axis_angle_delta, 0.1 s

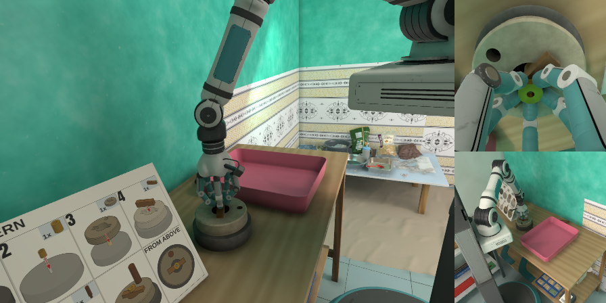R 430 394 108, -1 2 -100, 85 52 0, 21, tips 0 -18 145, 17 -6 145, 11 15 145, -11 16 145, -17 -6 145. Base. Camera -72 804 489, 69 -63 -34, -70 -71 -10

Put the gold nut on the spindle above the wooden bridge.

position: 0.1 0.0 0.0; rotation: 0.00 0.01 -1.00 25.5; gripper: 0.7; thumb: -0.1 1.4 -0.8; index: -1.5 0.8 -0.9; middle: -1.0 -1.2 -0.9; ring: 1.0 -1.8 -1.2; little: 1.5 0.4 -0.9
base: 0.0 0.0 0.0
